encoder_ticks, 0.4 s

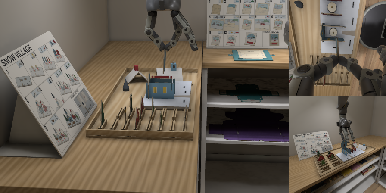R joints -46 38 -59 108 -123 -69 -8, 567 9 214, -2 1 -100, -100 5 2, 0, tips 0 -10 174, 30 95 176, 0 9 177, -30 99 175. Torso joints 798. Base. Camera 524 1552 531, 7 -95 -31, -100 -7 -2
1521,2481,1374,3273,653,1263,1958,0,0,-10,174,30,95,176,0,9,177,-30,99,175,798,0,0,2048

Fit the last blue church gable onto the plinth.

1561,2494,1385,3323,661,1312,1872,0,0,16,160,30,95,176,0,-32,150,-30,94,176,798,0,0,2048
